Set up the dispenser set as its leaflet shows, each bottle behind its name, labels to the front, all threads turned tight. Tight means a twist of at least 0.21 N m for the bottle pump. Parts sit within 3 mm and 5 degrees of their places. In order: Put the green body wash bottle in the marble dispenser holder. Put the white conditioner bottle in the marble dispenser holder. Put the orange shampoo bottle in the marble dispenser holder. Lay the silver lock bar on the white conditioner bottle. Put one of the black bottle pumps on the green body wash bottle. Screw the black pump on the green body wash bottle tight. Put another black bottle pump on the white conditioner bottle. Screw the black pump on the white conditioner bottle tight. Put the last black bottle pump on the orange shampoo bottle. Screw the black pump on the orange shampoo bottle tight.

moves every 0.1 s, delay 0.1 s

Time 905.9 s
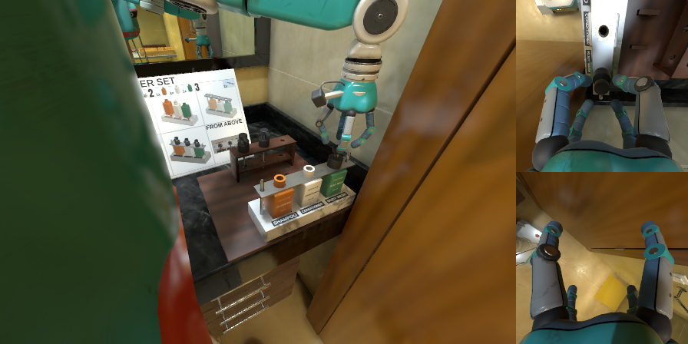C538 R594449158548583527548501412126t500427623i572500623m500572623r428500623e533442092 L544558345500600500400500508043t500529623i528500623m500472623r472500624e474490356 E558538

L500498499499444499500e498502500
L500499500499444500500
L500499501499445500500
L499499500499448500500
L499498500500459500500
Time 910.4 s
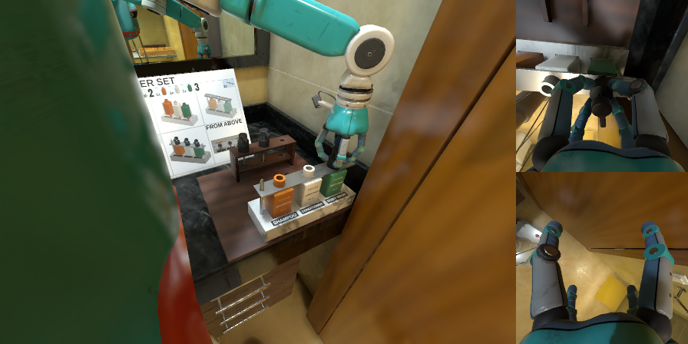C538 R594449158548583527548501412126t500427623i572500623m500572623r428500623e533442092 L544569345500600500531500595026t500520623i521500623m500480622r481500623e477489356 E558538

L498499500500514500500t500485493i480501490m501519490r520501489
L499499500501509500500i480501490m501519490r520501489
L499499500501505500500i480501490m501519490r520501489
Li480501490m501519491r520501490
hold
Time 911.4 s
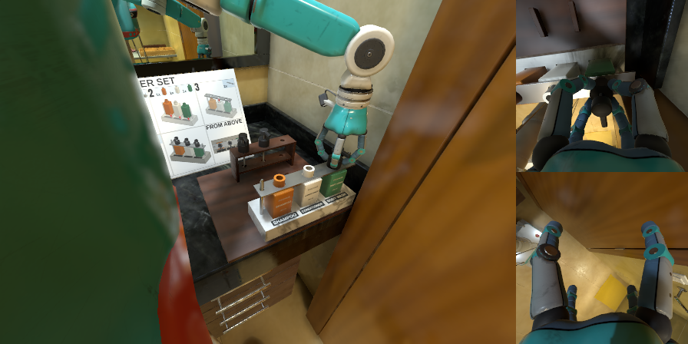C538 R594449158548583527548501412126t500427623i572500623m500572623r428500623e533442092 L544569345500600500544500590029t500521623i522500623m500479623r480500623e477489356 E558538

Lt500503500i503500500m500497500r497500500
L499499499t500504500i504500500m500496500r497500500
Lt500506500i505500500m500494500r493500500
hold
Lr496500500
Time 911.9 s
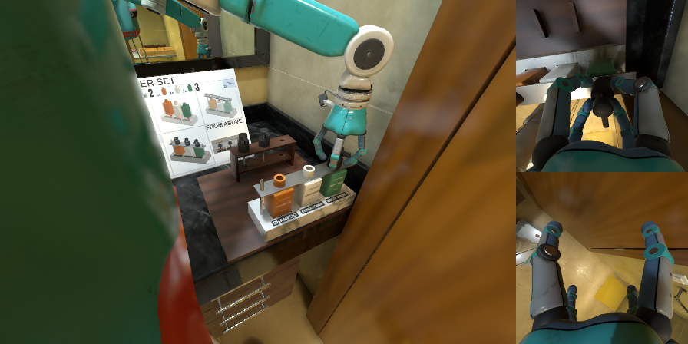C538 R594449158548583527548501412126t500427623i572500623m500572623r428500623e533442092 L544570345500600500545500590041t500528623i527500623m500473623r473500623e477489356 E558538

hold
hold
hold
L500492500
L499484500500499500500t500502500i502500500m500498500r498500500
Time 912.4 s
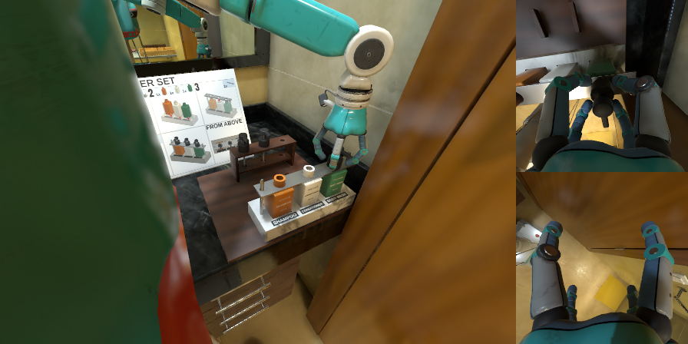C538 R594449158548583527548501412126t500427623i572500623m500572623r428500623e533442092 L544569345500600500545500589043t500529623i528500623m500472623r472500623e477489356 E558538

L497472501500495500500
L494464504500488500500r498500500
L488460509499474500500
L483463513499461500500e480478507
L479472516500452500500e477482506
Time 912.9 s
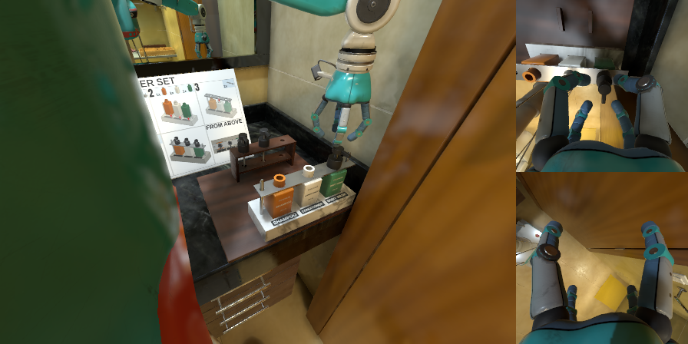C538 R594449158548583527548501412126t500427623i572500623m500572623r428500623e533442092 L539551348500600500510500600047t500530623i530500623m500470623r470500623e470479359 E558538

L477482517500448499500e474486505
L476492518500446499500
L477497518500446500500
L477499518500446500500
L477499518500446499500
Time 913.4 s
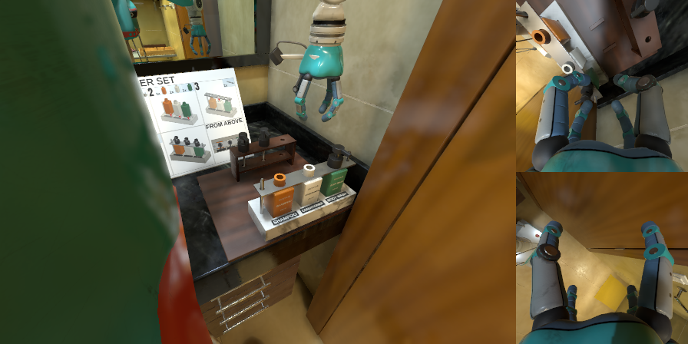C538 R594449158548583527548501412126t500427623i572500623m500572623r428500623e533442092 L527546358499600502423498563047t500530623i530500623m500470623r470500623e457474361 E558538

L477499518500445498500
L477500518500446498500e480492499
L477504518500446499500
L477508519500445499500
L477517519500446498500
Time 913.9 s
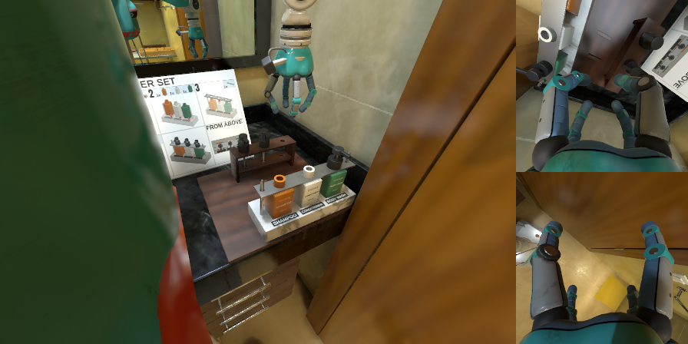C538 R594450158548583527548501412126t500427623i572500623m500572623r428500623e532442092 L515549368499600503405500468047t500530623i530500623m500470623r470500623e447472360 E558538

L477523519500446498500
L477527518500448498500
L480526516500452498500
L485520511500464498500
L490512507500476499500e499501500
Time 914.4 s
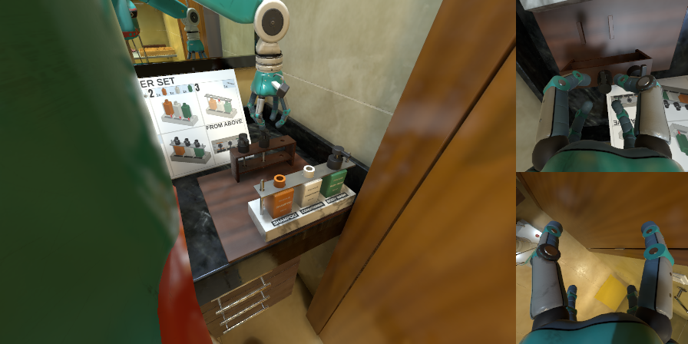C538 R594449158548583527548501412126t500427623i572500623m500572623r428500623e533442092 L504562376500600503464503407047t500530623i530500623m500470623r470500623e441476359 E558538

L495505504500488500500e500499500
hold
hold
hold
L500503500500502500500
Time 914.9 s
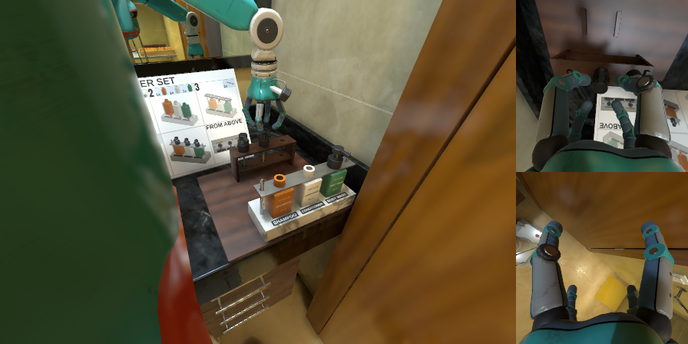C538 R594449158548583527548501412126t500427623i572500623m500572623r428500623e533442092 L503564377499600503474503403047t500530623i530500623m500470623r470500623e441476359 E558538

L500507500499503501500
L500513501499505501500
L500518501499505501500
L500519501499503501500
L500516500t500496500i497500500m500504500r504500500
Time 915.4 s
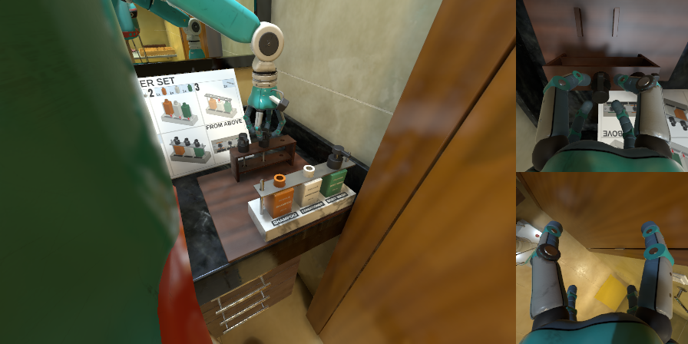C538 R594449158548583527548501412126t500427623i572500623m500572623r428500623e533442092 L503571378498600501468500405047t500530623i530500623m500470623r470500623e444481359 E558538

L500512500500501500500t500495500i496500500r505500500
L499507500m500504500r505500500
L499503500t500495500i496500500m500504500r505500500
L500500500t500495500i496500500m500504500r505500500
Lt500495500i496500500m500504500r505500500
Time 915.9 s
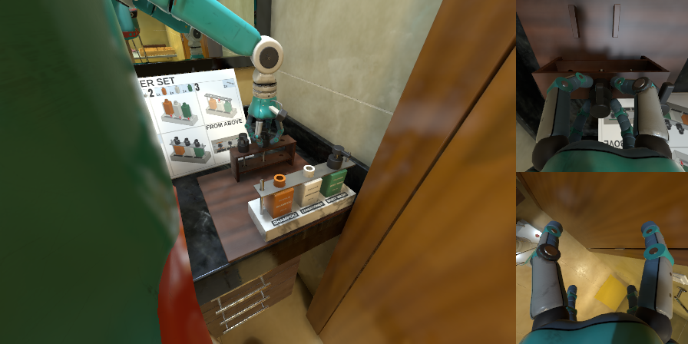C538 R594449158548583527548501412126t500427623i572500623m500572623r428500623e533442092 L503575378498600501467500406034t500523623i525500623m500475623r476500623e445483359 E558538

Lt500495500i496500500m500504500r505500500
Lt500495500i496500500m500504500r505500500
Lt500501500i498500500m500500501r506500500
L500498500t500497498i496500498m500505498r505500497
L500493500t500492496i489500495m500512495r511500494
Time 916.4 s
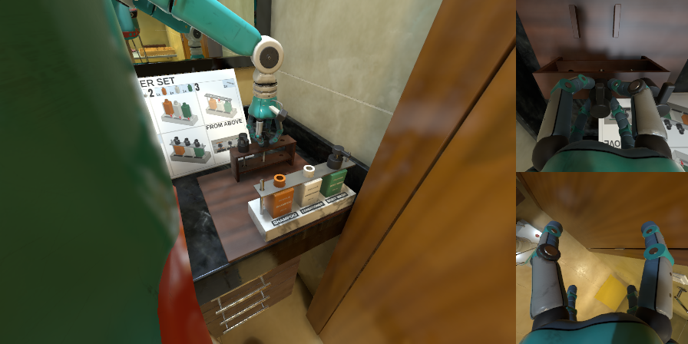C538 R594449158548583527548501412126t500427623i572500623m500572623r428500623e533442092 L503575378498600501467500406030t500521623i523500623m500477624r480500624e445483359 E558538

L500485499t500488494i483500492m500517491r516500491
L499473499m500516492
L499464499t500489495
L501458498500499500500m500515493
L503456495500498500500r515500493
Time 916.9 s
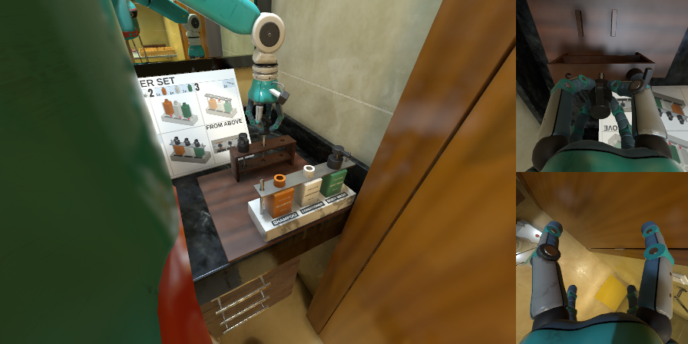C538 R594449158548583527548501412126t500427623i572500623m500572623r428500623e533442092 L503561377498600501467501406026t500519622i522500622m500479622r481500622e441475359 E558538

L507456486499496499500
L513457476499493499500
L519462466500489500500e507486501
Re500500500 L523468459500486500500e513491502
L526480454499484499500e518500503
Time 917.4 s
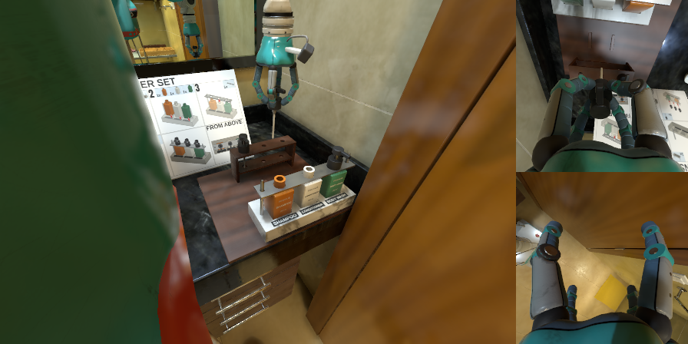C538 R594450158548583527548501412126t500427623i572500623m500572623r428500623e532442092 L513539361499600501485501401026t500519622i521500622m500479622r481500623e442467359 E558538

L528492450499484499500e527508503
Re501501500 L528500451499484499500
L526506453499484500500
L520506465499487499500
L512506477499492499500
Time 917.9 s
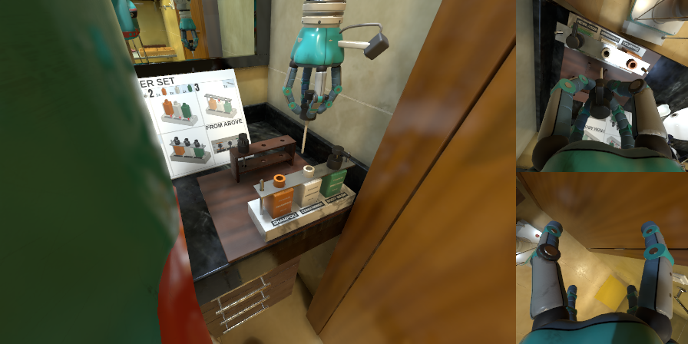C538 R594449158548583527548501412126t500427623i572500623m500572623r428500623e533442092 L525540340499600500510500400026t500519622i521500622m500479622r481500623e457472361 E558538

L506502489
L502500496500499500500
hold
hold
L499502500500499499500
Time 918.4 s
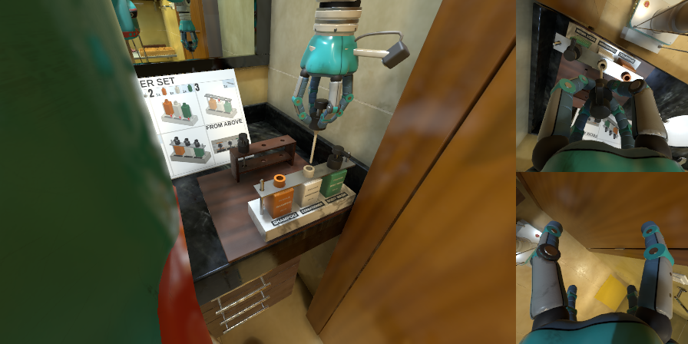C538 R594449158548583527548501412126t500427623i572500623m500572623r428500623e533442092 L527541337500600500513500401026t500519622i521500622m500479622r481500623e460474361 E558538

L498506499501498498500
L497516499502499498500
L498524499502499498500
L499531500
L500533500
